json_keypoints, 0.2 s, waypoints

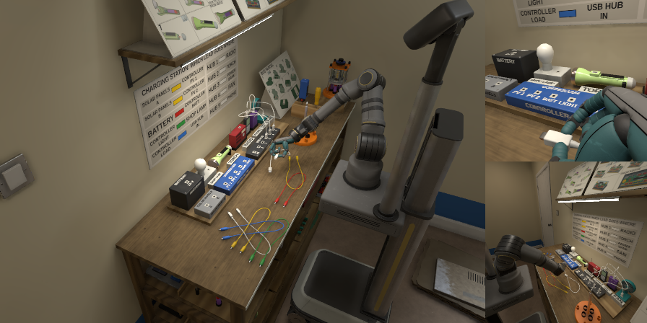R 429 23 112, -8 75 -65, 99 11 0, 3, tips 14 27 91, 15 48 92, 5 38 53. Base. Camera -11 1175 1002, 37 -71 -60, -88 -47 0
{"arm": {"points": [439.4, -67.7, 189.9, 417.6, 21.4, 111.7, 440.9, 24.1, 111.7], "thumb": [14.1, 27.1, 90.7], "index": [15.2, 48.3, 92.4], "middle": [5.3, 38.0, 52.9]}, "base": [0.0, 0.0, 0.000]}

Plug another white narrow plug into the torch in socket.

{"arm": {"points": [425.9, -78.1, 249.9, 407.8, 6.2, 165.8, 427.7, 8.1, 165.9], "thumb": [15.1, 38.1, 85.7], "index": [17.2, 37.3, 86.4], "middle": [5.4, 37.9, 52.9]}, "base": [0.0, -0.2, 0.000]}
